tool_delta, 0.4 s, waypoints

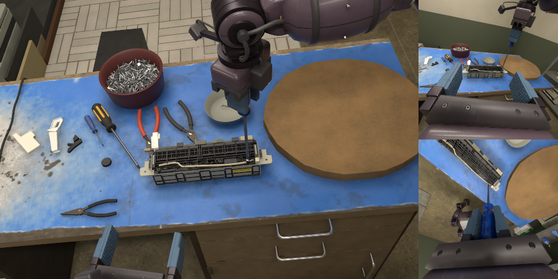R -3 542 480, -1 100 1, 59 0 80, 24. L -162 566 238, 16 1 99, 99 0 -16, 94. Camera 801, -9 80 59, 99 11 0

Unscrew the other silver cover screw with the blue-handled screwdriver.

R497499507501501397476 L500499501
